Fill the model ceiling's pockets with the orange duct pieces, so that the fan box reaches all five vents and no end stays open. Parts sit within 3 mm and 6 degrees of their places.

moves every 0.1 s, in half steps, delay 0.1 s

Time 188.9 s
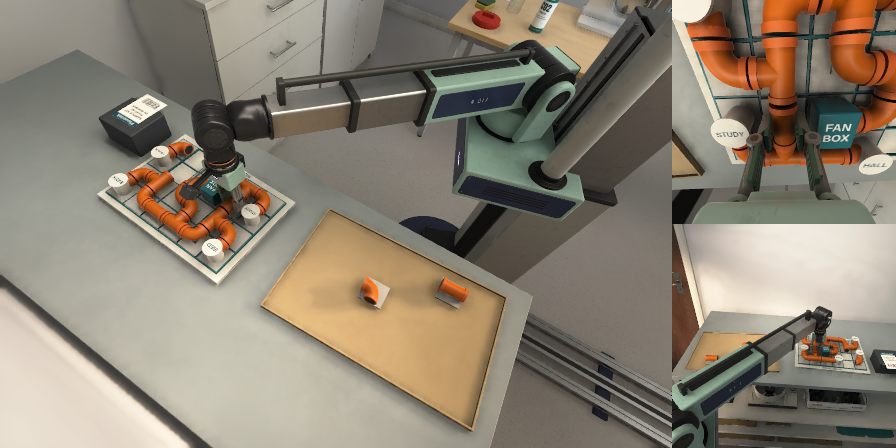C556 R456666374500600500417500556026e479609382

hold
hold
R500502500500500500510
R500502500500500500509
hold
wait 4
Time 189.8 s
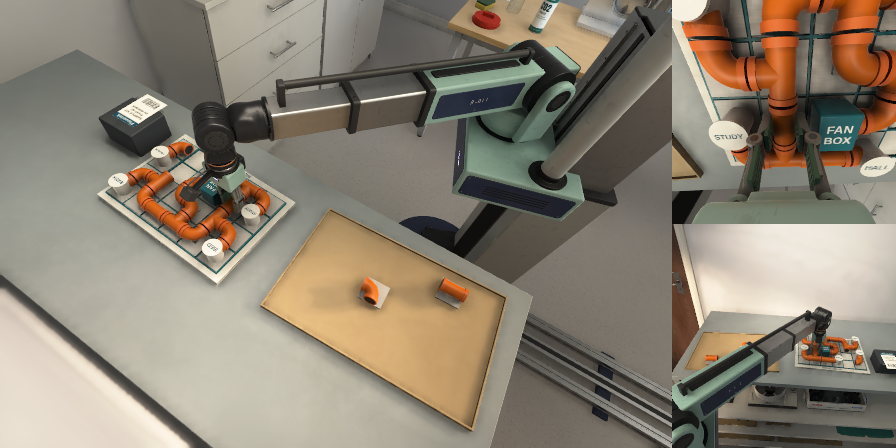C556 R456667374500600500417500556027e479610382

hold
hold
hold
R500486500
R500472500
R500452500
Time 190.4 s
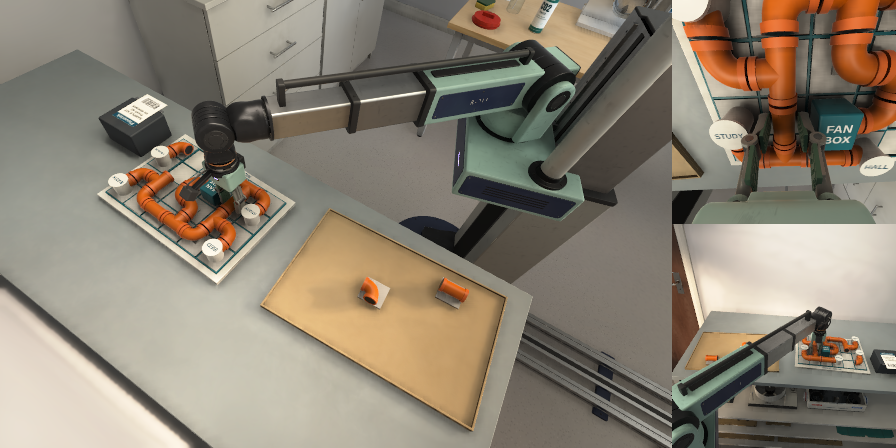C556 R456665374500600500417500556035e479608382

R502440498
R511442492
R524448483500498500511
R546460465
R568466450500498500500
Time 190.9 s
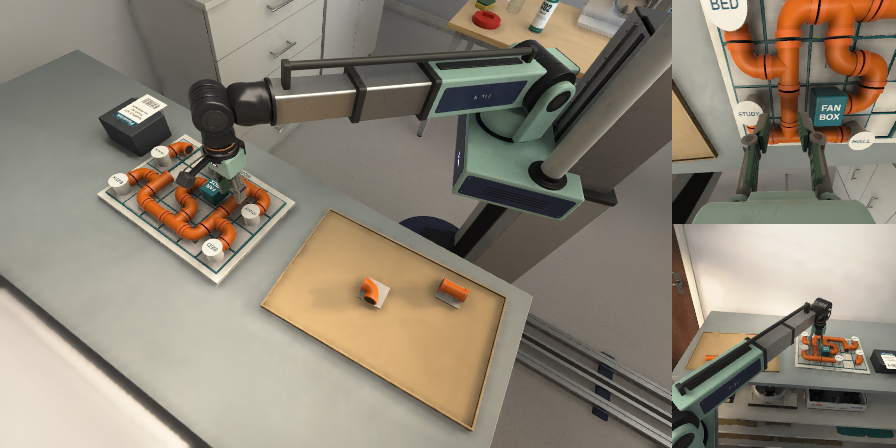C556 R458654372500600500417500556035e481599381

R590474435500498500500
R601480427500496500500
R606484423500496500500
R606490423500496500500
R608494422
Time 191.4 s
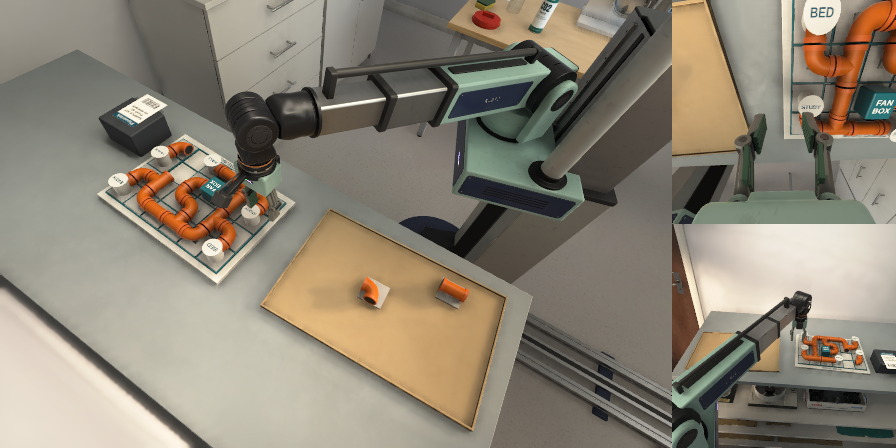C556 R482648355499600500416499553046e504594366

R608498422500496498500
R608500422
R606502421498496500500
R606504421498496500500
R608506420
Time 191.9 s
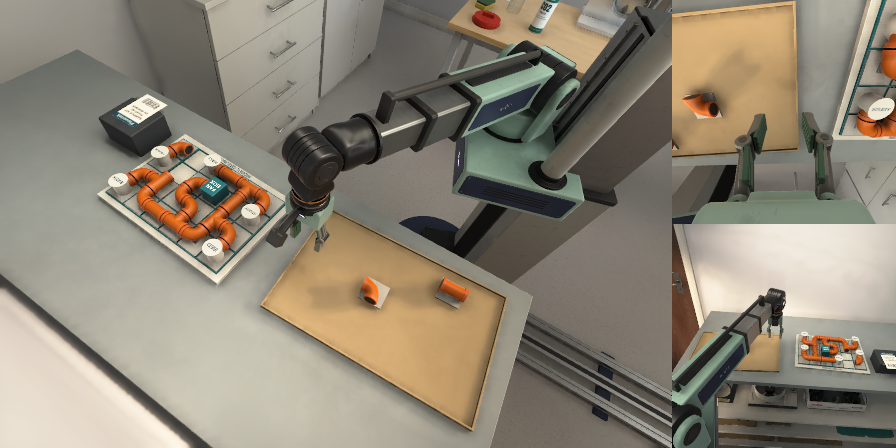C556 R506648337499600500414499551046e527594352

R606512423500496498500
R606516423500496498500
R599522428
R590528435500496498500
R568534450
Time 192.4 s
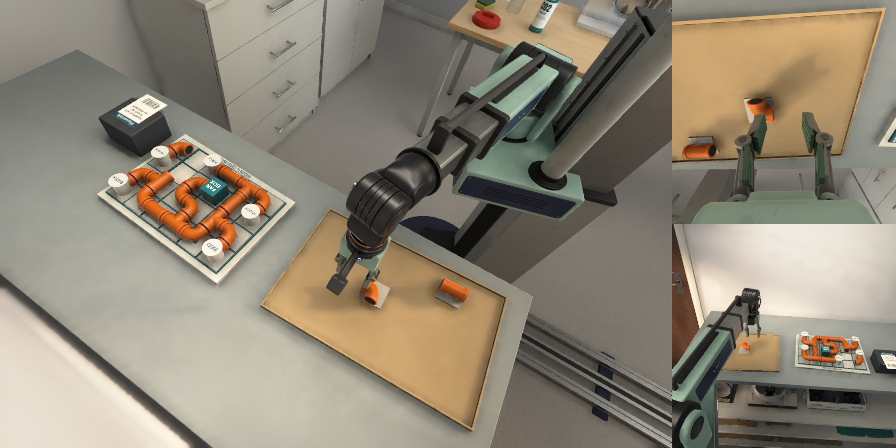C556 R528652321500600501413499549046e543596341

R548536465
R524532483498500500500
R509524493
R502512500
hold
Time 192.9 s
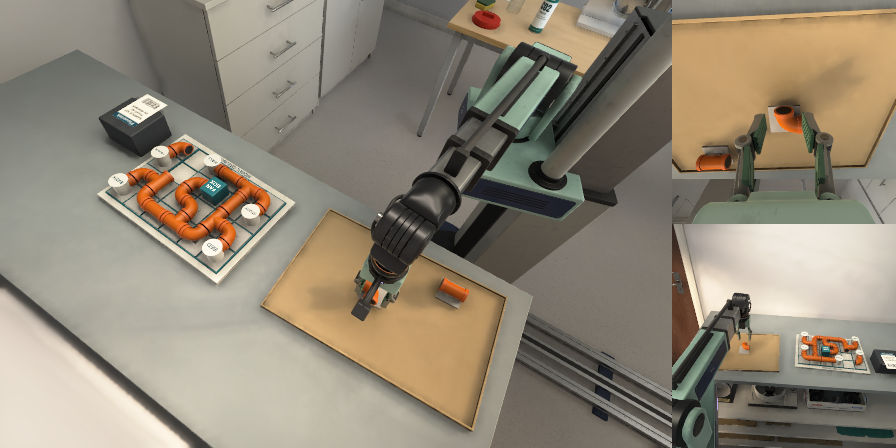C556 R536659316500600500412500548046e552603335

hold
hold
R500510500
R500518500
R500530500
R502536502
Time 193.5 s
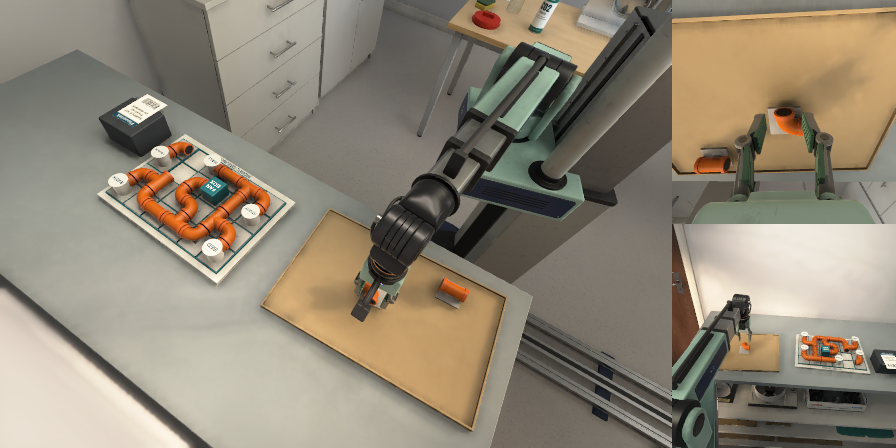C556 R536660316500600500412500548046e552604335

R502536502
R500532500
R500524500
R500516500
R500508500
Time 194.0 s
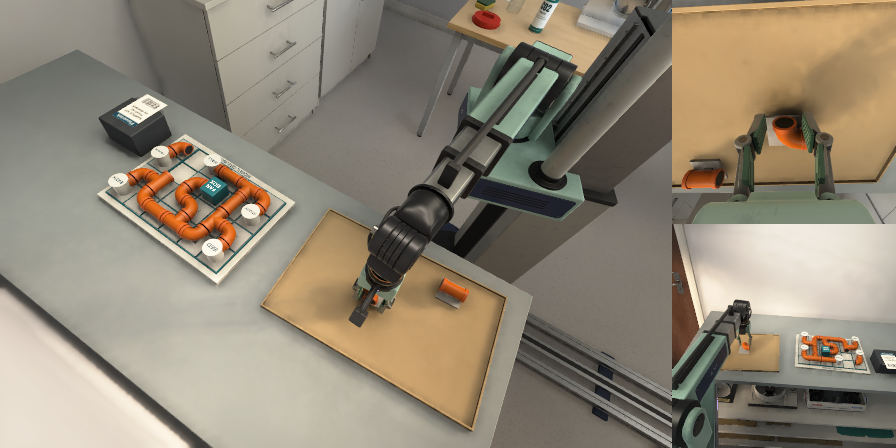C556 R536668316500600500412500548046e552611335

R500504500
hold
R500502500500500500472
hold
R500500500
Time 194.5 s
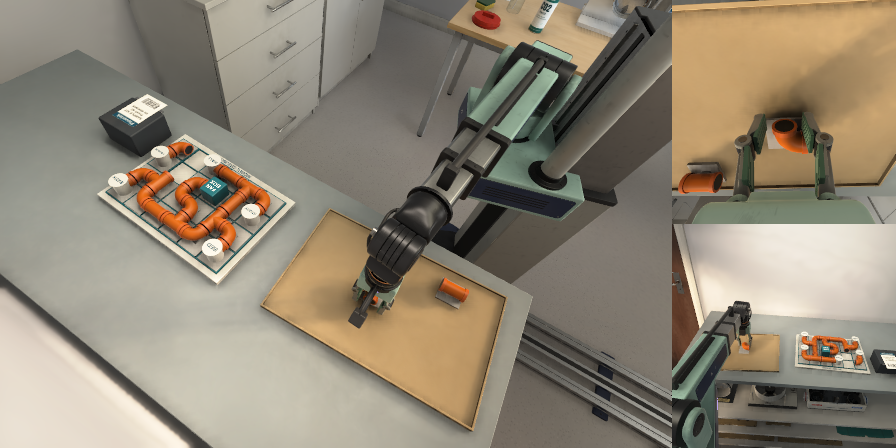C556 R536669316500600500412500548046e552611335

hold
hold
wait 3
R500488500
R500474500
R500452500
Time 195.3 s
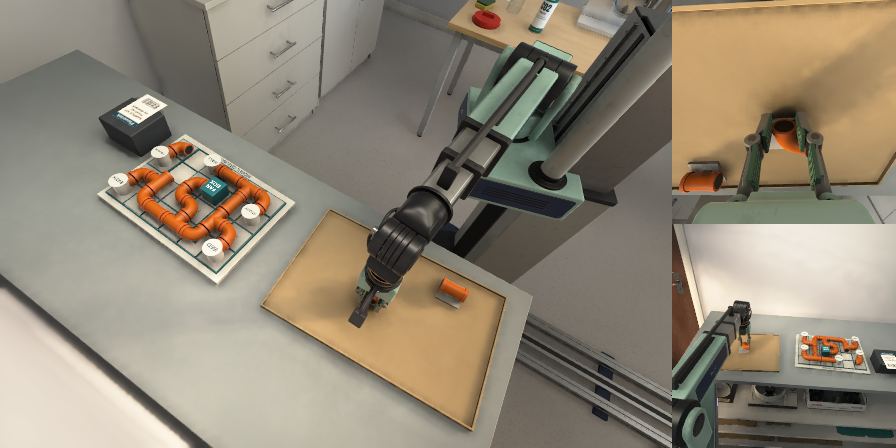C556 R536668316500600500412500548030e552611335

R498438502
R487432510
R471436522
R445444542
R425450559500502500500
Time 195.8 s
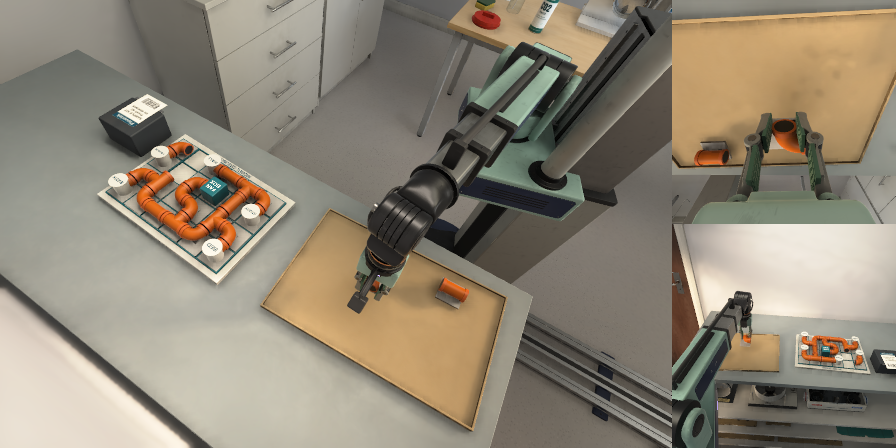C556 R531653319500600500412500548030e548598338

R411458569
R406466576502502500500
R402474578502502500500
R400478579
R398482579500504500500
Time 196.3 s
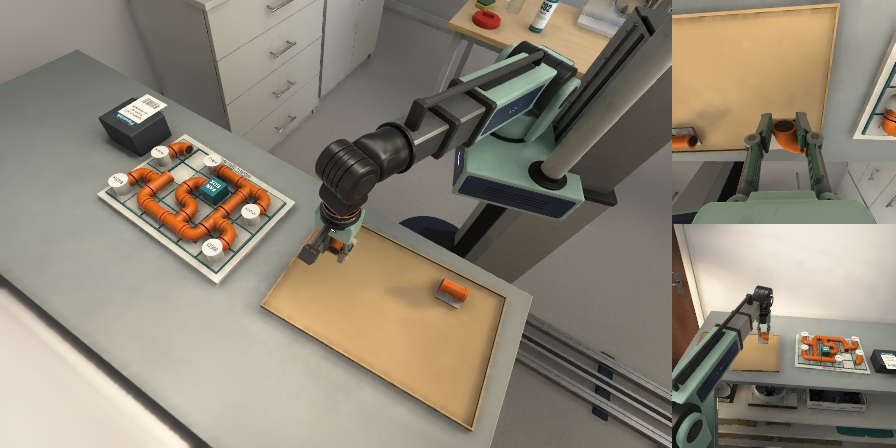C556 R512646334500600500413501550030e533592349

R398486579
R398488581
R398490581502502502500
R398492581
R398494581500504502500
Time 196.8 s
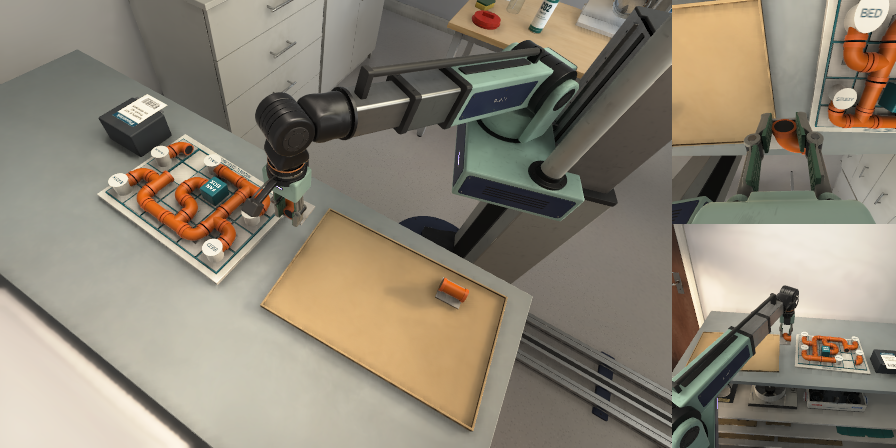C556 R487642354501600500414501551030e508589366

R398496581
R398498581
R398502579502502502500
R398502579
R400504579502504500500
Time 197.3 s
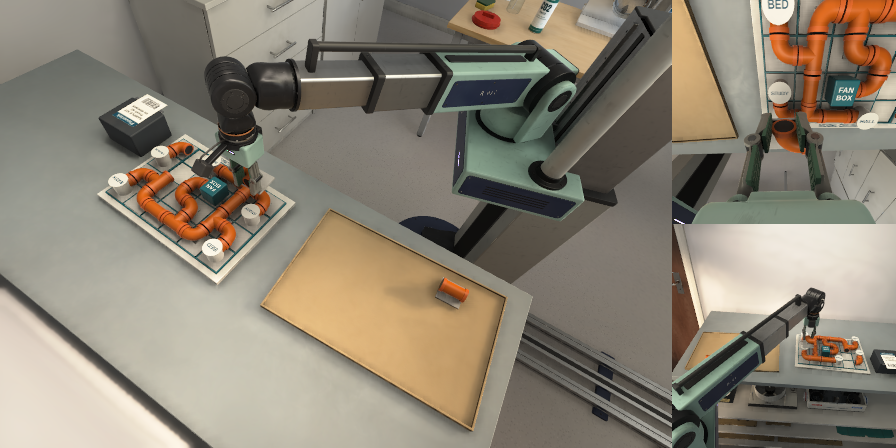C556 R464642372500600500415500553030e487588381

R400506581
R400508581
R398510581500502502500
R398514579
R400518579500504502500
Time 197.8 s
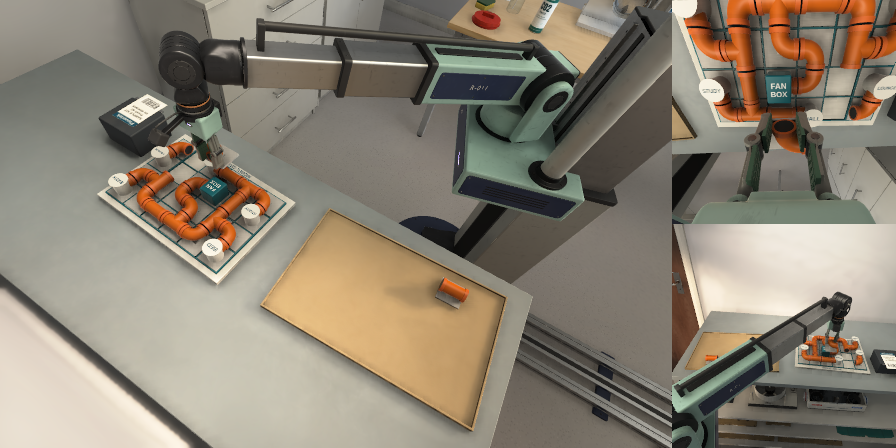C556 R440644391500600500416500555030e465590396

R407524574
R418530564
R438534549
R458536532
R480530517
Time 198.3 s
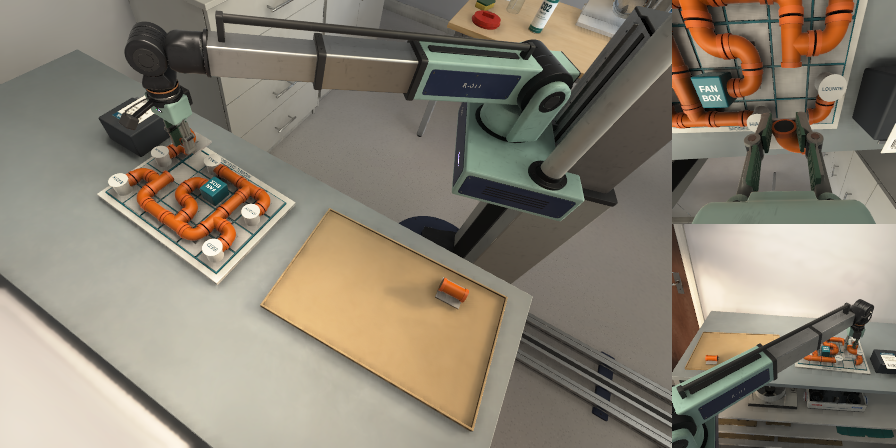C556 R424650403500600500417500556030e450594406

R493522507
R498512502
R500504500
hold
hold
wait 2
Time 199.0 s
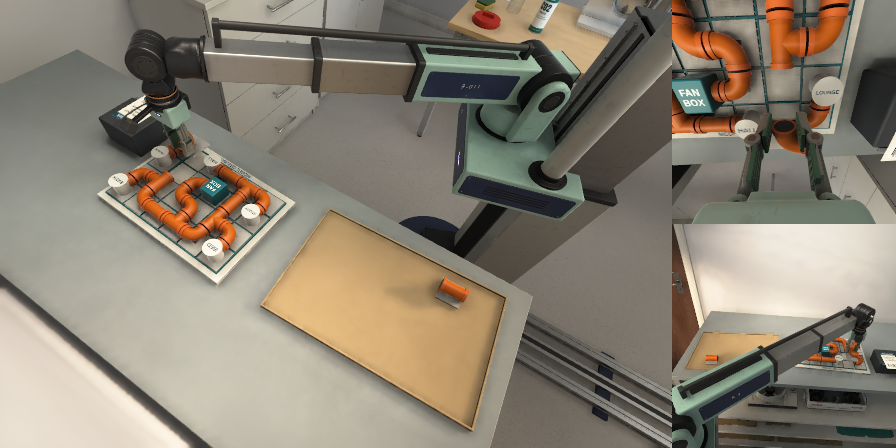C556 R422654405500600500417500556030e447598408

R500510500500502500500
R502520500
R502534500
R500542500500502500500
R500546500
R500542500
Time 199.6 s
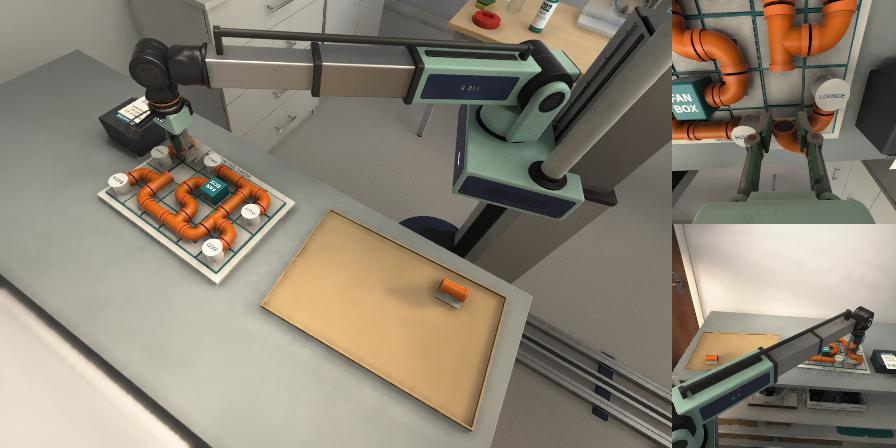C556 R423660405500600500418500557030e448605408

R500532500
R500524500
R500518500
R500510500
R500504500
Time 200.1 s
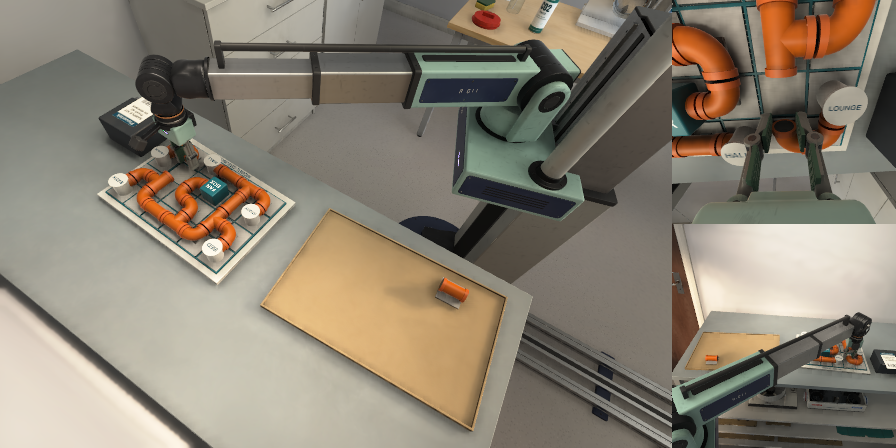C556 R423667405500600500418500557030e448610408

R500502500
hold
hold
R500502500500500500510
R500502500500500500509
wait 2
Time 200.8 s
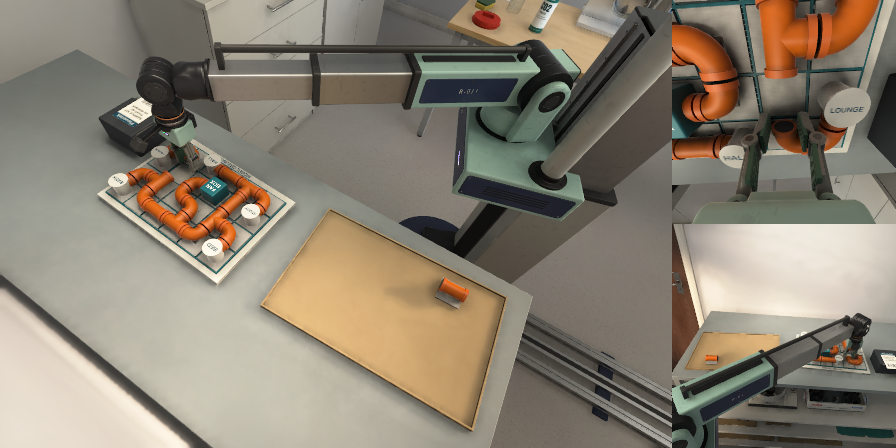C556 R423667405500600500418500557040e448610408

hold
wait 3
R500488500
R500474500
R500452500
R502440500
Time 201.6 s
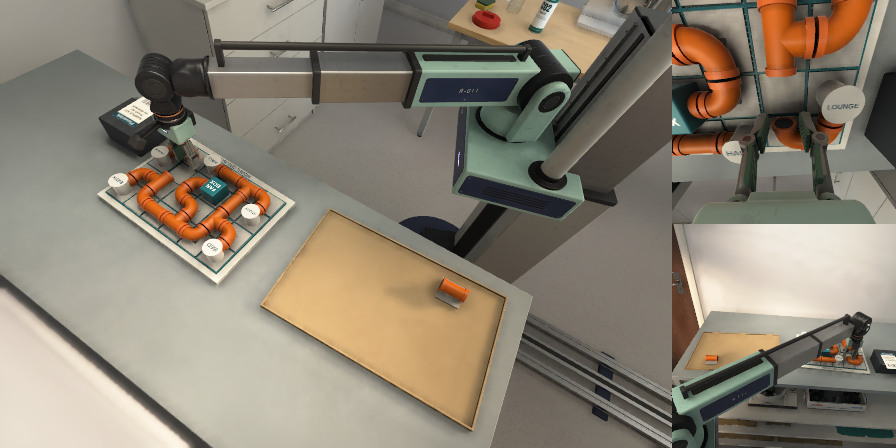C556 R423664405500600500418500557039e448608408

R511442494500504500500
R525450488500506500507
R551460475500512498500
R574466463500518500500
R596472450500524500500
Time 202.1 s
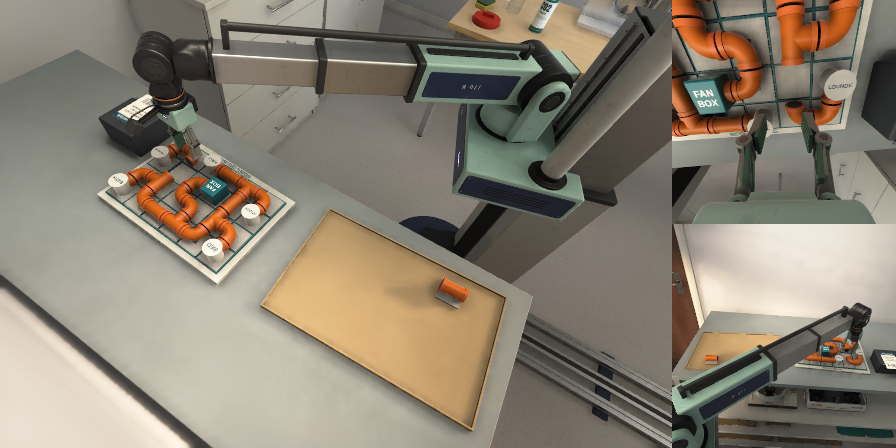C556 R430652401500600500422500563046e455596405

R608478447500528500500
R613482442500530498500
R615484442500532500500
R617486441500532500500
R617490441500530500500
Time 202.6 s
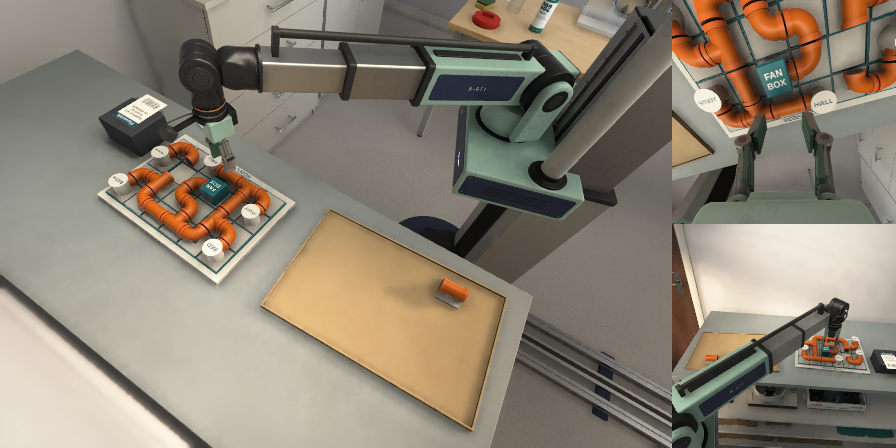C556 R453648389499600500437499578046e475593396

R617492441500530498500
R617494441500530498500
R617494441498530498500
R617496441498530500500
R617496441498530500500
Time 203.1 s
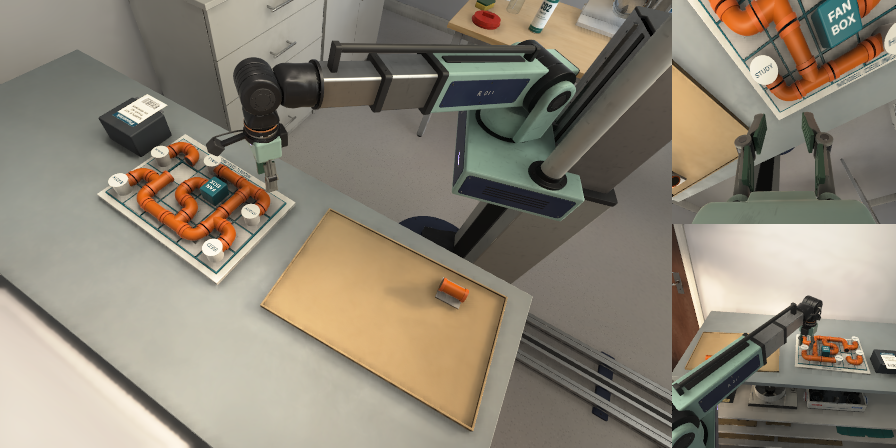C556 R483646375500600500460500591046e506592384

R617498441500530498500
R617498441500530498500
R617500439500530498500
R617502439500532500500
R617502441500532500500
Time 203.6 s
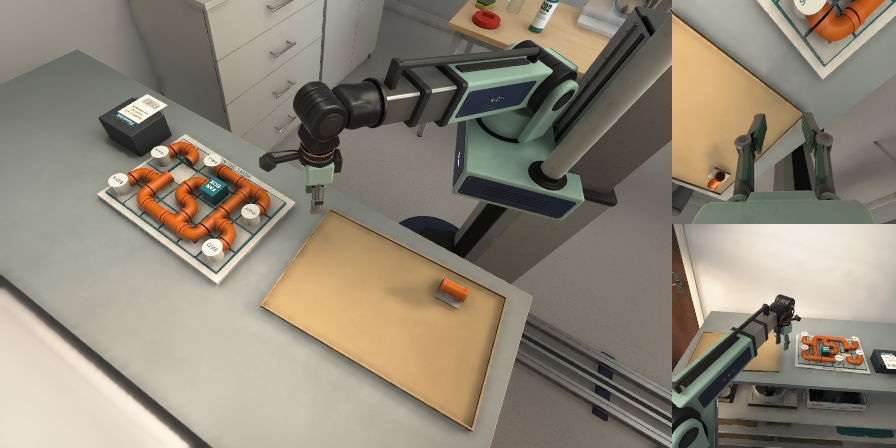C556 R509646361500600501483499598046e531592374

R617504441498530498500
R617504441498530498500
R617504441498530498500
R617506441500530500500
R617508441500530500500
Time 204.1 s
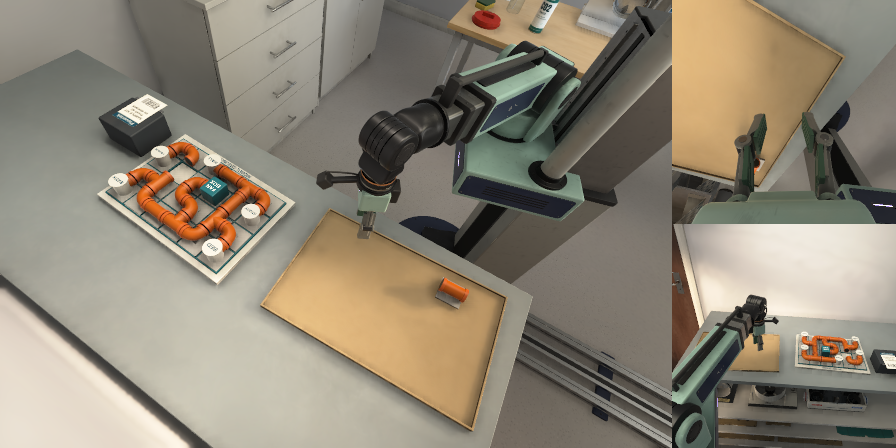C556 R536647348499600500507500600046e555593364

R615510442500532498500
R615510442498532498500
R615512442498530498500
R617516439498530498500
R615520442500530498500
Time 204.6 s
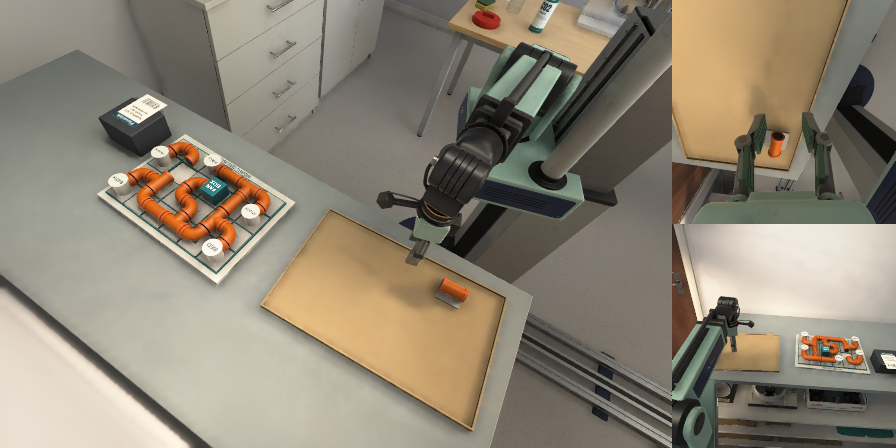C556 R563649334499600500531500595046e577595355

R607524445500528498500
R596528450500524498500
R573534461498520498500
R549536473498514498500
R524530486
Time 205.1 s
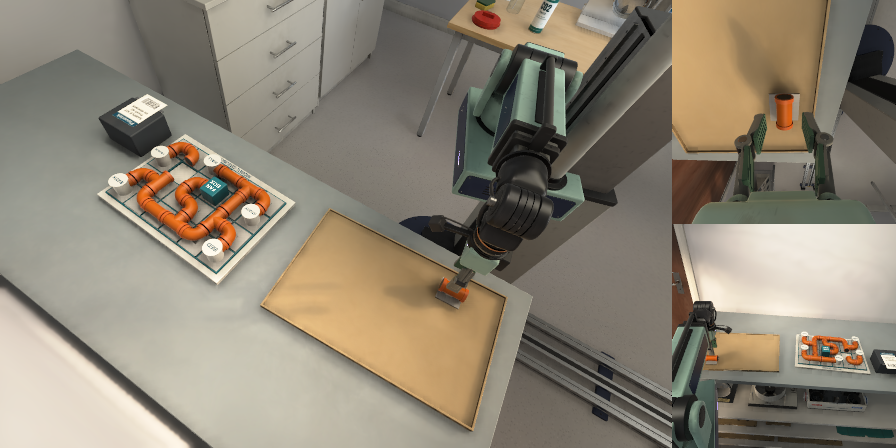C556 R582656325500600500548500588046e593601347

R509522493
R502512498
R500506500500500500500
hold
hold
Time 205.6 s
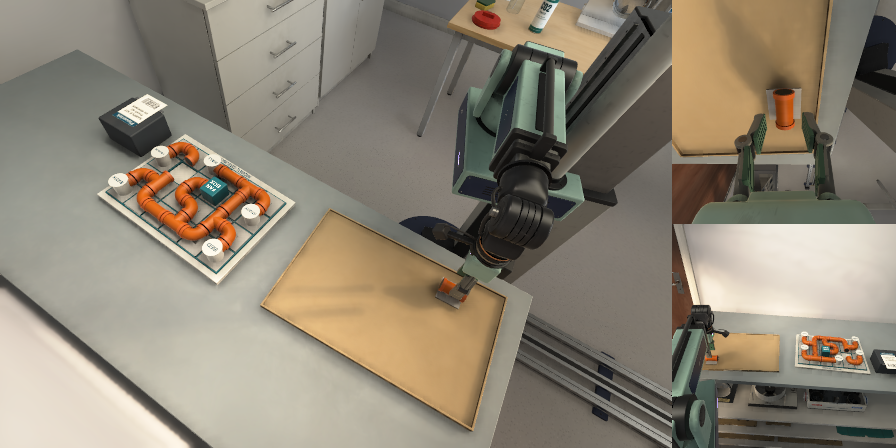C556 R584659324500600500548500587046e593603347

hold
R500508500
R502518500
R502530500
R502536502
R500536502
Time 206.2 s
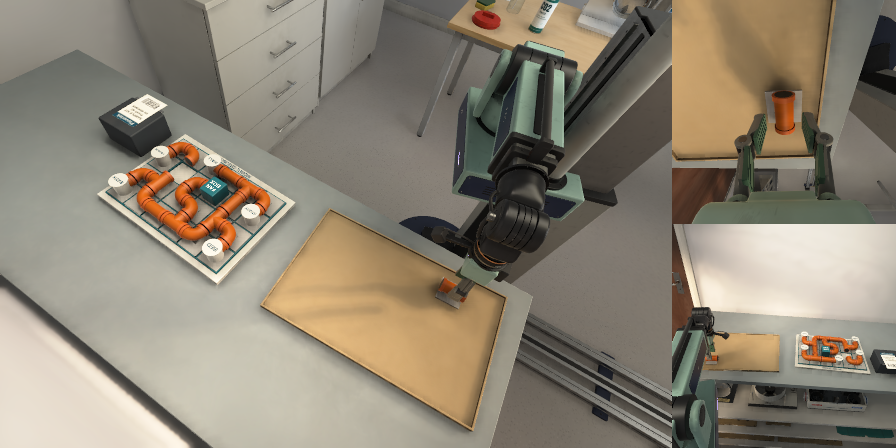C556 R584663324500600500548500587046e594605347

R500530500
R500524500
R500516500
R500510500
hold
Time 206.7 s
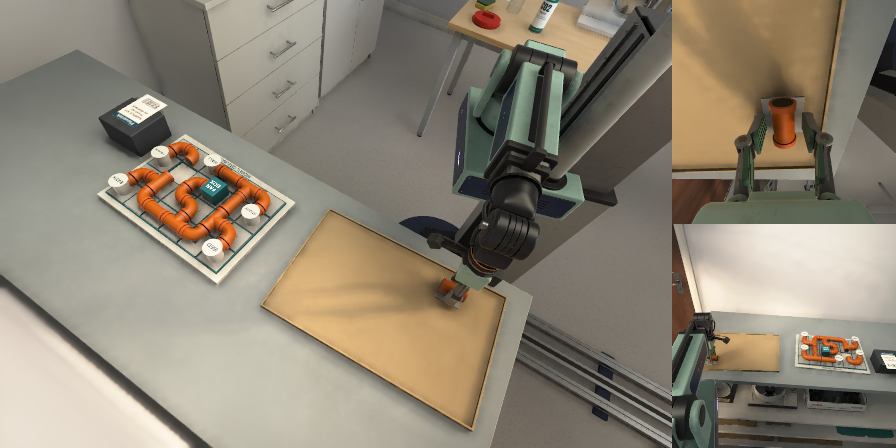C556 R584669324500600500548500587046e594611347

hold
R500500500500500500472
hold
hold
hold
hold
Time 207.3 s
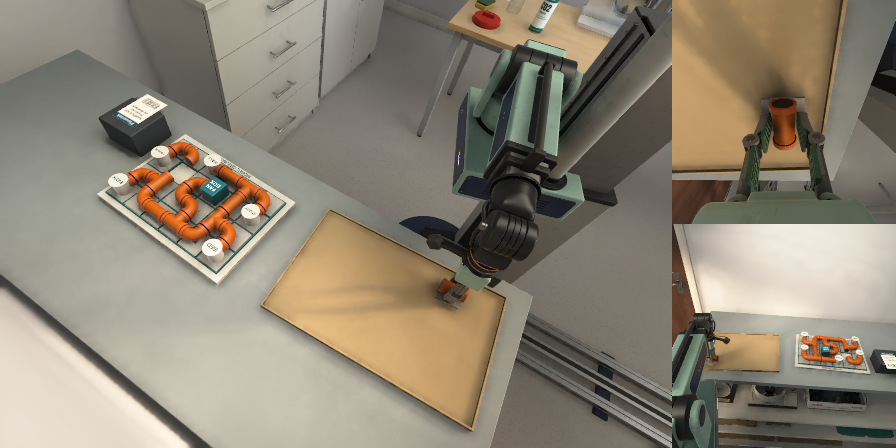C556 R584669324500600500548500587026e594611347

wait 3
R500488500
R500474500
R500454500
R498440502
R485434508500496500500
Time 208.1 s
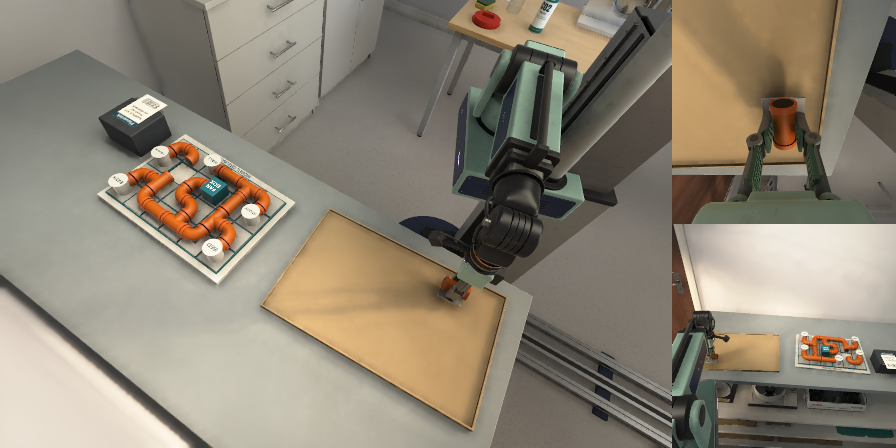C556 R584665324500600500548500587026e594608347

R466438515500492500500
R437448527500484500500
R414454538500478500500
R395462547500474500500
R388468552500472502500
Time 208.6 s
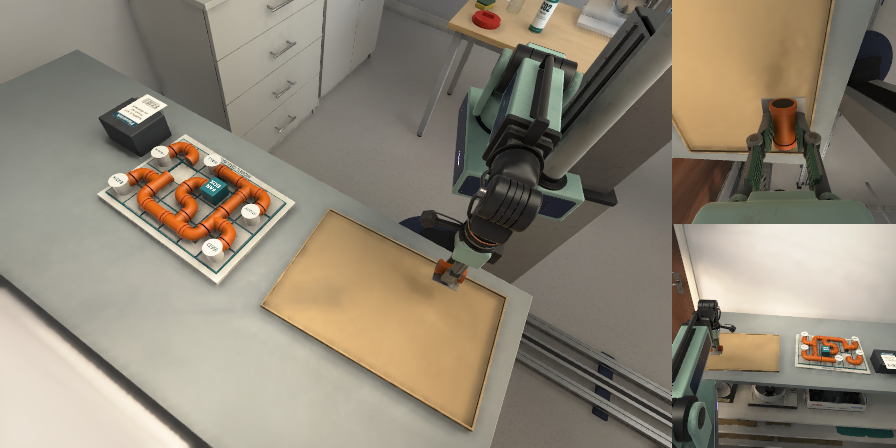C556 R572650329501600499539500592026e582596352

R384476553502470502500
R382480555502470502500
R380482553502468502500
R380484555500468502500
R382486555500470502500
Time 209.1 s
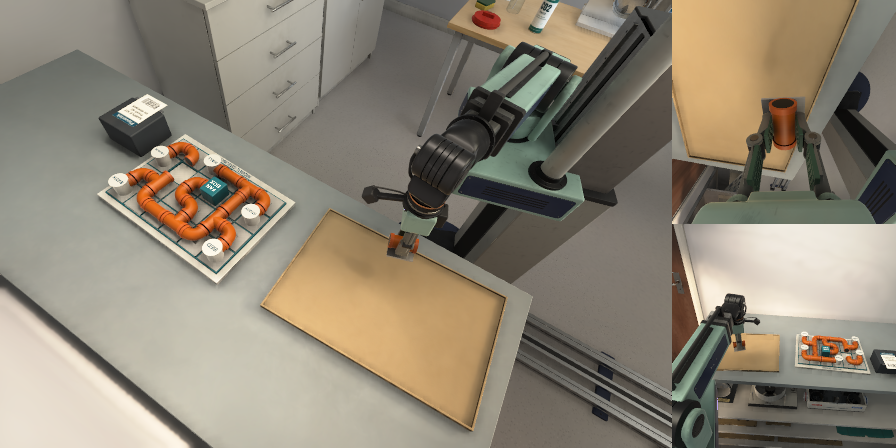C556 R548645340501600500519500598026e564592359

R380490555500470502500
R380492553502470502500
R380494553502468502500
R380494553502470502500
R380494555500470502500
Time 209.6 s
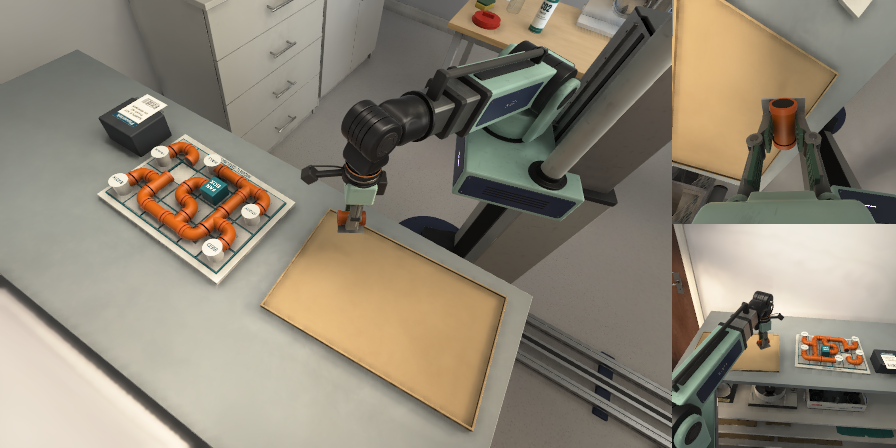C556 R521643352500600500495500600026e541590367

R380496555500470500500
R380498555500468500500
R380500553500470502500
R380500553500470502500
R382500553502470502500
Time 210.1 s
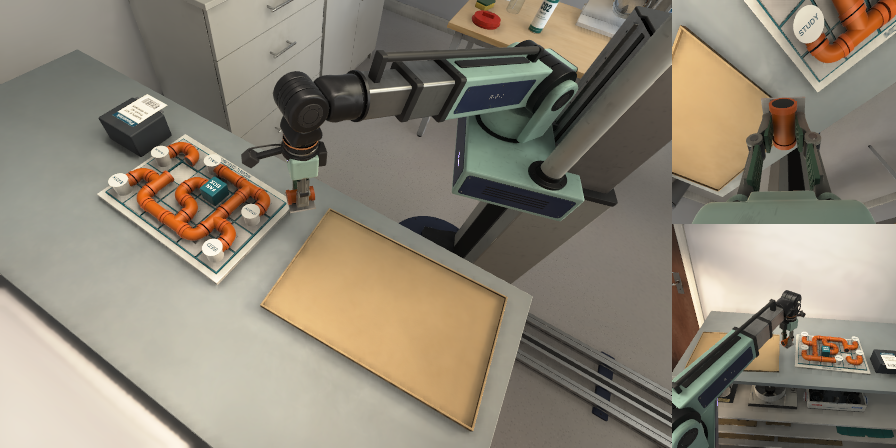C556 R494642365501600499471501596026e516589376

R382500555502470502500
R380502555500470502500
R380504555500470500500
R380506553500468500500
R382508553500468500500
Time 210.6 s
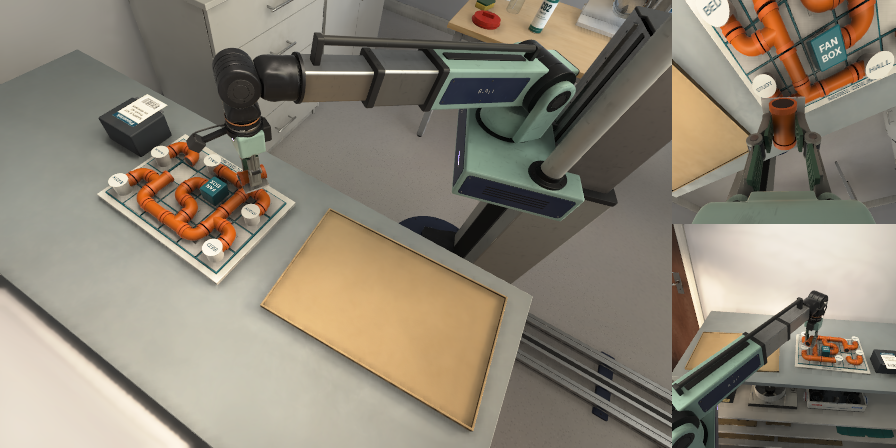C556 R464643378501600500447501585026e485589387

R382510555500470502500
R382512555500470502500
R382514553502470502500
R384516553502470502500
R390522550500472500500
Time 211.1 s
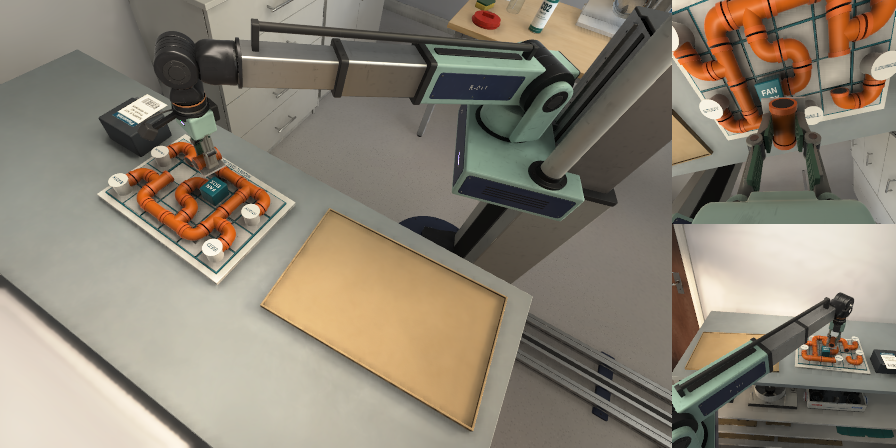C556 R437645390500600500428500569026e459591397

R403528544500476500500
R426532535500482500500
R451532523500488502500
R473528512500492502500
R489522506
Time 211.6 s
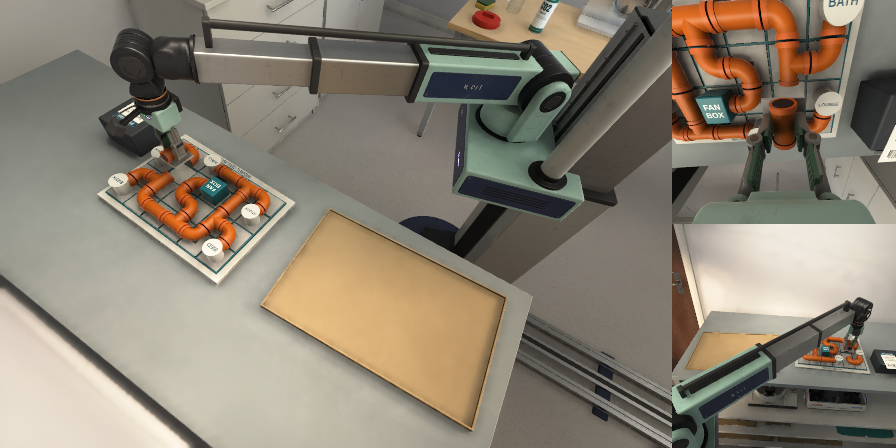C556 R420651398500600500418500557026e444596402

hold
R500504500
hold
hold
R502510500
R502520502500502500500
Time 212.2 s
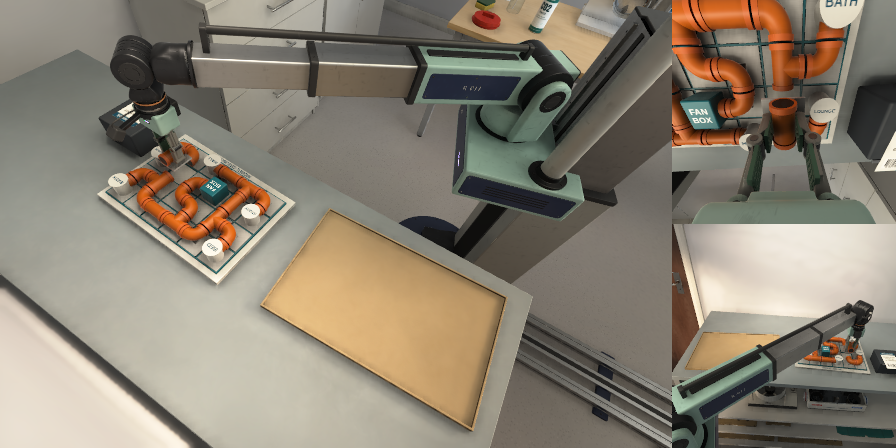C556 R418654399500600500417500556026e443598403

R502534502
R500542502
R500544500
R500542500
R500532500
